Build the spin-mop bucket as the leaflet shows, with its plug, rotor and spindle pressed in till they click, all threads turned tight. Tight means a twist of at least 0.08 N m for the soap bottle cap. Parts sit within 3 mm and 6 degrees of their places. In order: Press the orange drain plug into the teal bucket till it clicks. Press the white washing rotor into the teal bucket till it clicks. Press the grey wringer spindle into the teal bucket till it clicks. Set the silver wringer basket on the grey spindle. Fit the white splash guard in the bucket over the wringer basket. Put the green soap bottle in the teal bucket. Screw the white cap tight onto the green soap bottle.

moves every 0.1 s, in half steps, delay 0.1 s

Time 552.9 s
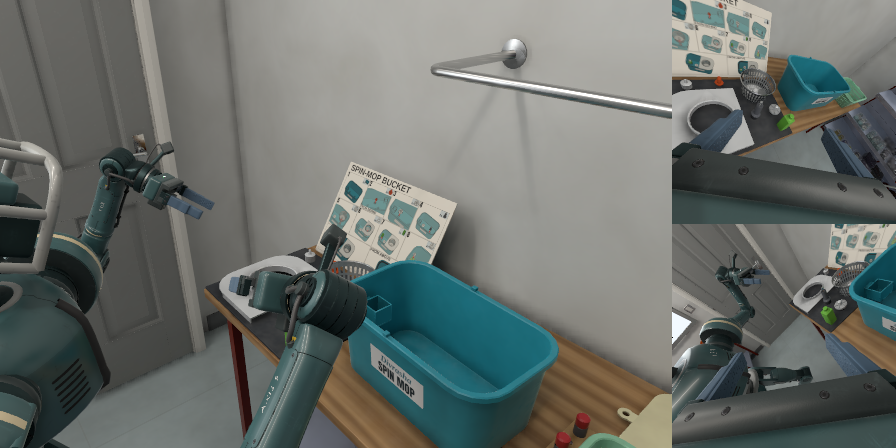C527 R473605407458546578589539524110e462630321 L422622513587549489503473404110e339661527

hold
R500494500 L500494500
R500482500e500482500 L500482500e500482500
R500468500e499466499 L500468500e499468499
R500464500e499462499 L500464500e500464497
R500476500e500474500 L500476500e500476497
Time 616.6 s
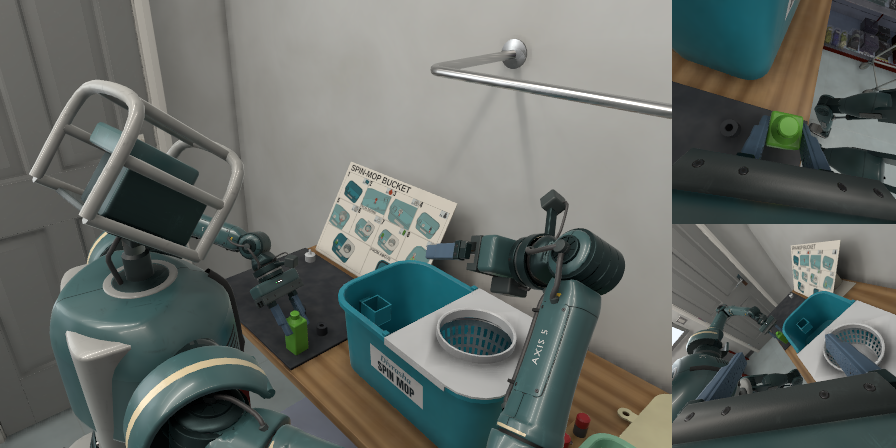C527 R544598417459546579589539524110e532624331 L473683484545576453428500431039e377627531

L504410499
L510388499
Re501500499 L520378497499502501500e524478510
L530380496
L547384496500504506500
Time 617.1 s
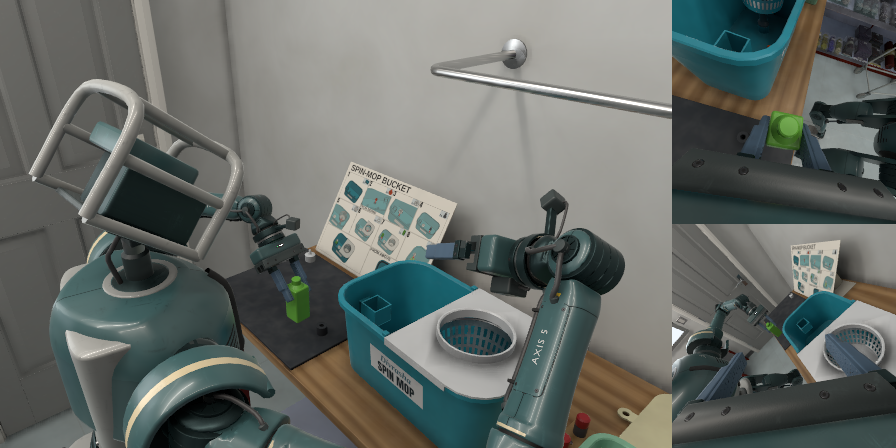C527 R544598417459546579589539524110e532624331 L477654484544576452427499431039e381622533

L561392493501508510500
L576400491500508511500e630470514
L586412490500508511500e630462502
L595426490500508511500e633460488
L603440490501508510500e633458474
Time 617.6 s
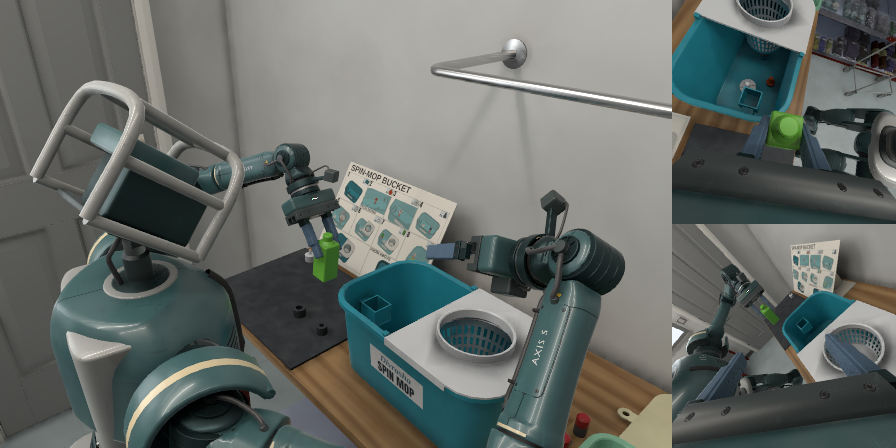C527 R544598417459546579589539524110e532624332 L497629482532580450423492437039e415614534

L610476491503508508500e621472466
L607512491501506507500e604492463
L582562494e566518476
L548594497
L520592503
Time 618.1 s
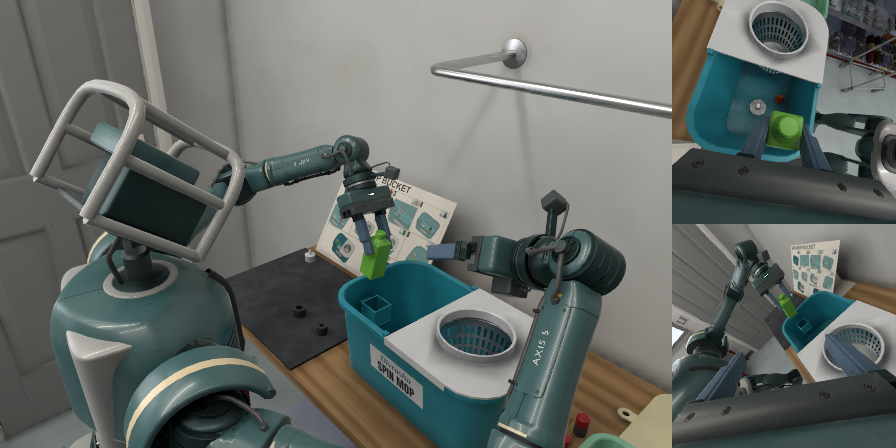C527 R544598417459546579589539524110e532624331 L520636479525583449420488441039e437614527

L506568503
L500534500
L500512500
hold
L499500501
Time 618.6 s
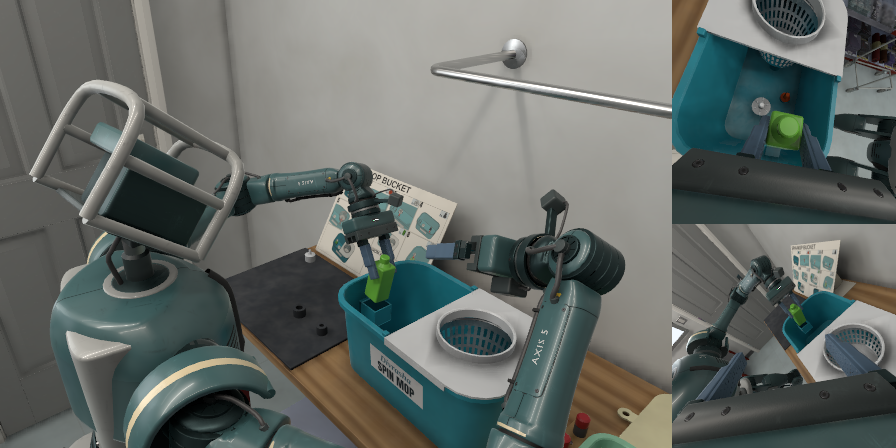C527 R544598417459546579589539524110e532624332 L521645479526582449420488441039e437618528

L499500501
L499508499
L497516497
L499516499
L500510500
L504504501
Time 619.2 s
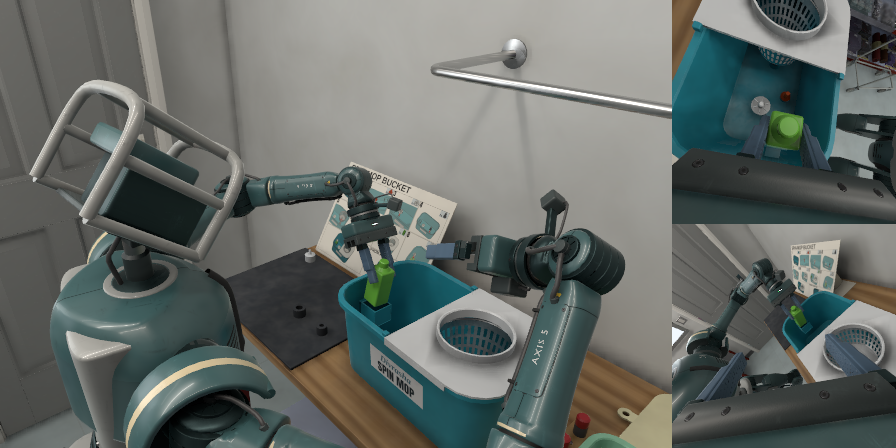C527 R544598417459546579589539524110e532624332 L520648479526582449421488441039e436619528

L507502499499500499500
L503504500499500493500
L496508501500500489500
L490512501499500484500
L490514501497500483500
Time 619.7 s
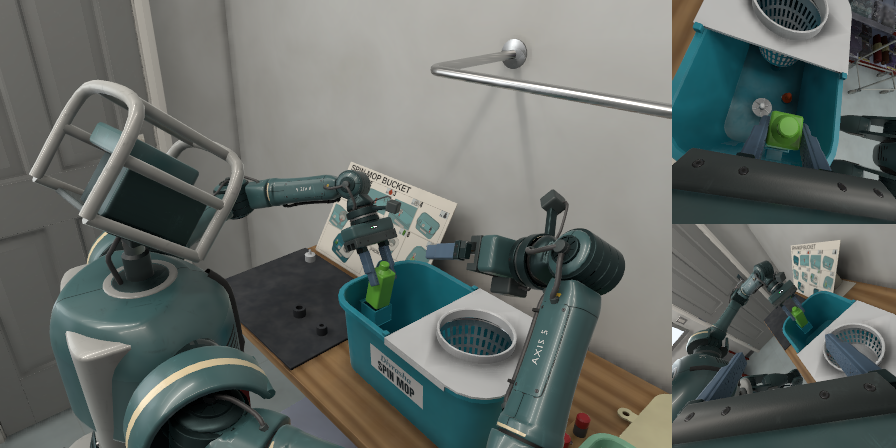C527 R544598417459546579589539524110e532624332 L520650479530581449420492441039e433622530

L493510501
hold
L499500499500502500500
hold
hold
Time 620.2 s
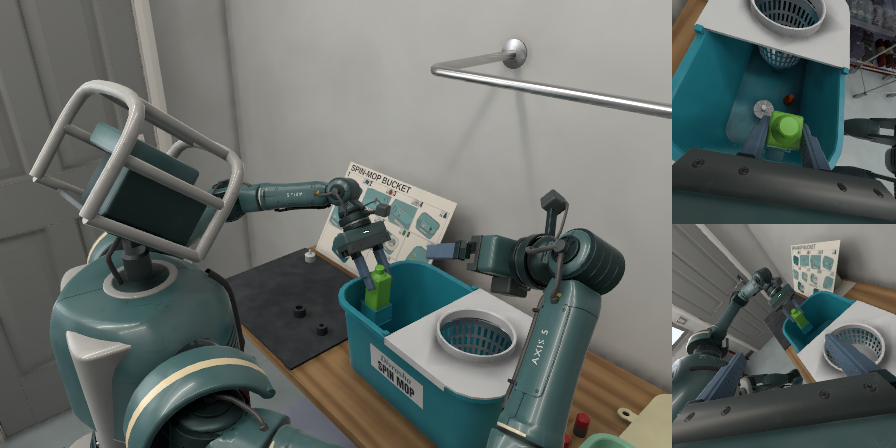C527 R544598417459546579589539524110e532624332 L519652479535578448419497441039e430624531

L496514501499500496500
L494528503499500493500
L496530501499500493500
L497526500
L500518500
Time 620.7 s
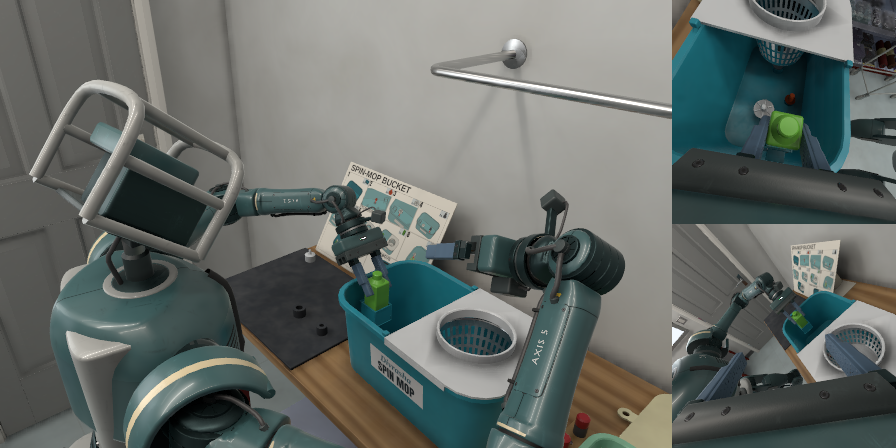C527 R544598417459546579589539524110e532624332 L518657479538576447419499441039e427627532

L500510500
hold
hold
hold
L500500500500500500510
L500500500500500500509
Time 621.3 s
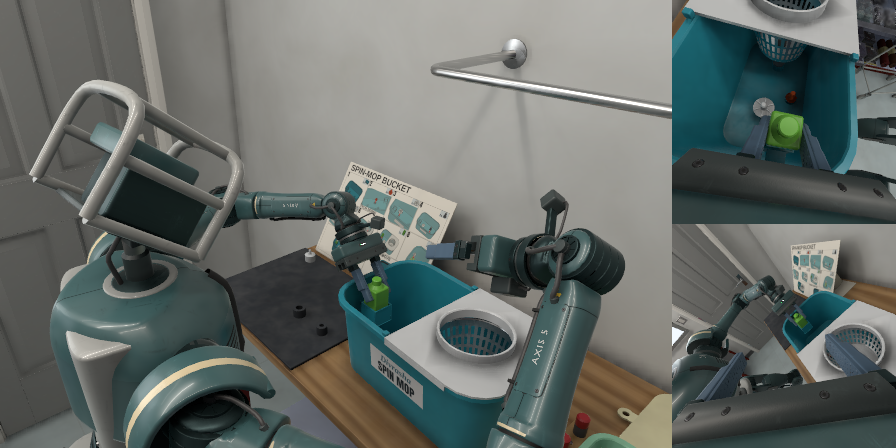C527 R544598417459546579589539524110e532624332 L518659479538576447419499441039e427628532

hold
hold
hold
hold
L496478507
L490458518501498501504
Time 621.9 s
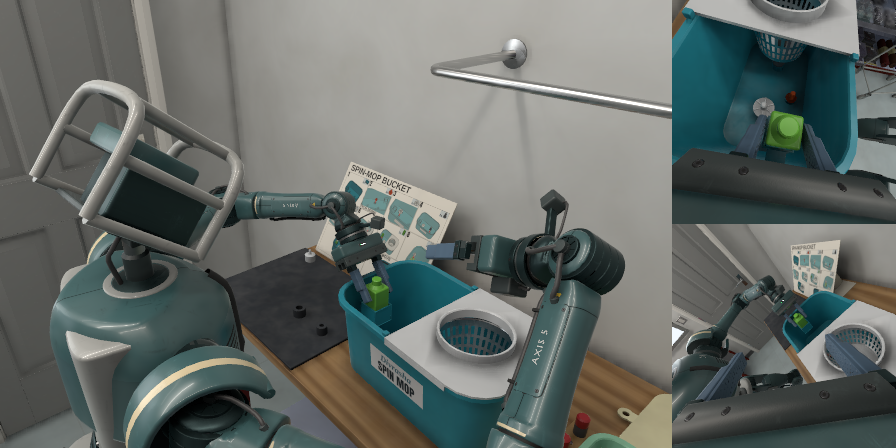C527 R544598417459546579589539524110e532624332 L518657480538576447419499441048e426627532

L479448547506494500500
L466454574510488499500
L464474593520476497500e436472516
L466498599531462497500e432470512
L472514591535454498500
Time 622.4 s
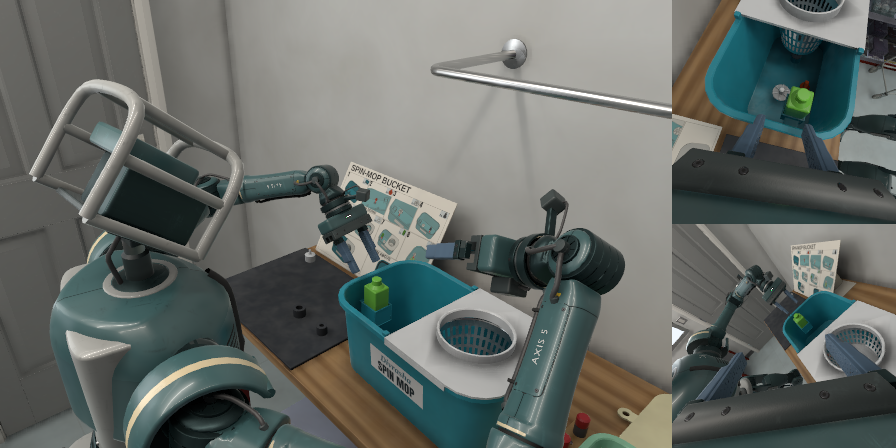C527 R544598417459546579589539524110e532624331 L511649499547582466431510429052e413620535

L476518584535452498500
L478520579535450498500
L475522579534448497500
L473524581530446493500
L471526586525444491500
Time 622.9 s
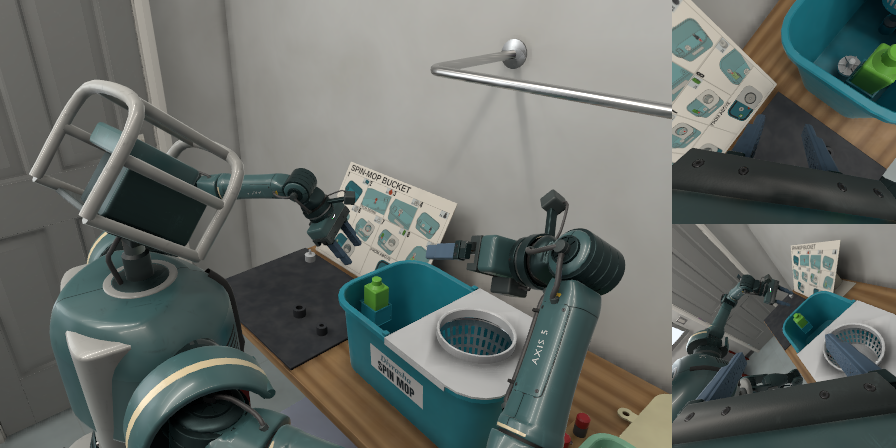C527 R544598417459546579589539524110e532624332 L504655521554583516470537412052e404619536

L465532598518444490500
L459536606508446489500
L455540611496448490500
L455542608482452493500
L455542599470456502500
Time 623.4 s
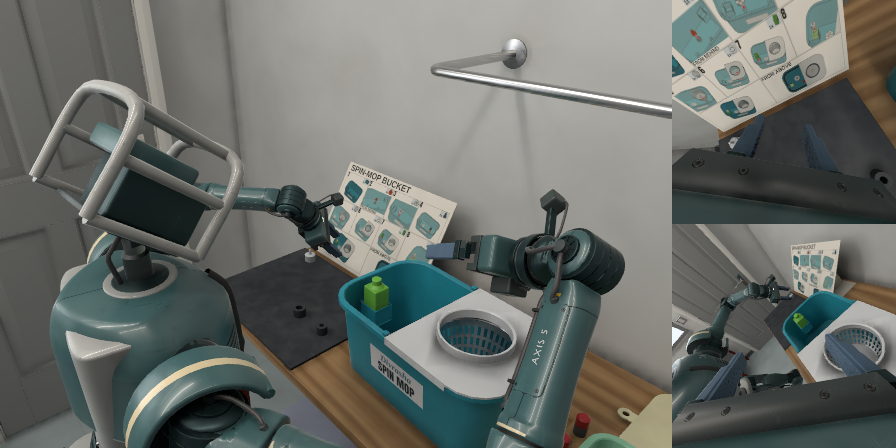C527 R544598417459546579589539524110e532624332 L494664548544579542517539409052e395623535

L455542591462458510500e499496501
L459540581459460516500
L462536572458462520500
L462536567458466526500
L462534567459468527500
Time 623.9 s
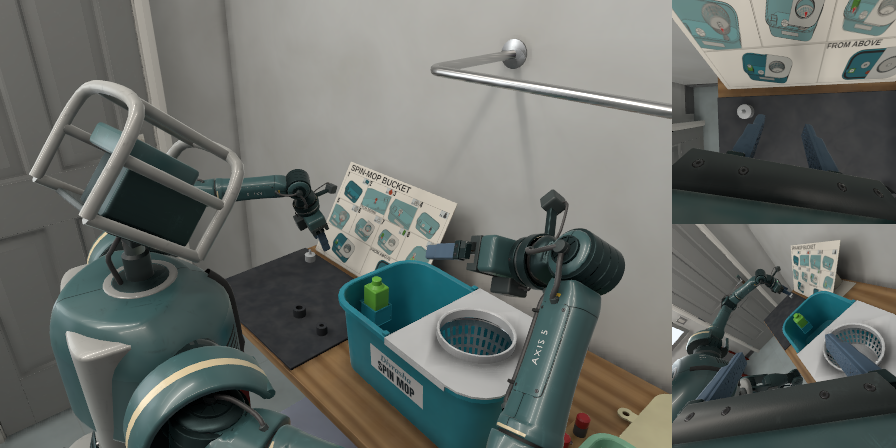C527 R544598417459546579589539524110e532624332 L483675570518596521546511412052e401623536

L464534565466474523500
L468534564476482518500
L471532558482488516500
L476530550489492509500
L483528537496496504500
